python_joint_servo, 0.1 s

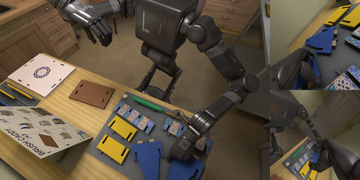R joints 90 14 -43 76 115 -103 -42, 406 -4 433, -4 17 -99, -45 88 17, 46, tips 15 17 124, 21 77 125, 4 78 126, -12 78 122, -28 80 109. L joints -2 62 -4 104 50 -56 18, 428 440 29, 0 0 -100, -100 -1 0, 65, tips 15 8 124, 16 -101 125, 6 -43 75, -10 -40 66, -21 -39 59. Torso joints 347. Base. Camera 637 382 720, -42 -39 -82, -67 74 -1
right.servo_j([1.570, 0.251, -0.751, 1.330, 2.009, -1.796, -0.729])
right.gripper.move(0.046)
right.move_thumb(0.015, 0.017, 0.124)
right.move_index(0.021, 0.077, 0.125)
right.move_middle(0.004, 0.078, 0.126)
right.move_ring(-0.012, 0.078, 0.122)
right.move_little(-0.028, 0.080, 0.109)
left.servo_j([-0.033, 1.074, -0.067, 1.819, 0.872, -0.970, 0.317])
left.gripper.move(0.065)
left.move_thumb(0.015, 0.008, 0.124)
left.move_index(0.016, -0.101, 0.125)
left.move_middle(0.006, -0.043, 0.075)
left.move_ring(-0.010, -0.040, 0.066)
left.move_little(-0.021, -0.039, 0.059)
torso.move(0.347)
base.move(0.000, 0.000, 0.000)

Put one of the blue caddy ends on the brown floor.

right.move_thumb(0.015, 0.017, 0.125)
right.move_index(0.021, 0.077, 0.126)
left.servo_j([-0.034, 1.073, -0.067, 1.820, 0.870, -0.970, 0.318])
left.gripper.move(0.061)
left.move_thumb(0.015, 0.004, 0.124)
left.move_index(0.015, -0.096, 0.125)
